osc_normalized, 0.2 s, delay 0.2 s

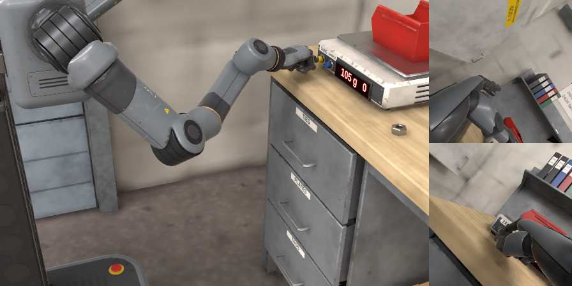R 706 27 269, 53 15 -83, 80 22 55, 0, tips 38 76 95, 29 106 123, 6 40 64, -13 38 59. L 479 352 542, 58 -79 17, -80 -60 -3, 96, tips 17 13 122, 29 -106 124, 6 -107 125, -18 -107 121. Camera 25 -1214 854, 28 82 -50, 95 -32 -1

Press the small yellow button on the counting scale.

[-0.022, 0.000, 0.002, 0.000, 0.000, 0.000, 1.00, 0.000, 0.000, 0.000, -0.001, 0.013, -0.008, 0.000, 0.000, 0.000, 0.000, 0.000, 0.000, 0.000, 0.000, 0.000, 0.000, 0.000, 0.000, -1.00, 0.000, 0.000, 0.000, 0.000, 0.000, 0.000, 0.000, 0.000, 0.000, 0.000, 0.000, 0.000]
